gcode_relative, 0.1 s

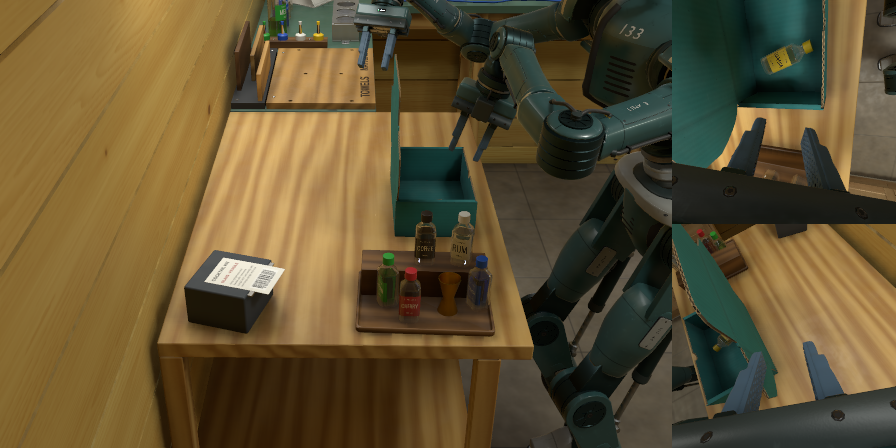R 527 -238 256, 29 60 -74, 90 -44 0, 40. L 397 48 187, 30 -5 -95, -85 43 -30, 38. Base. Camera 798 1414 874, -10 -85 -52, -99 12 -1

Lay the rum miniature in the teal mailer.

T2 G91 G1 X-1.1 Y9.5 Z3.1 A-1.7 B-0.2 C4.1 S38.2
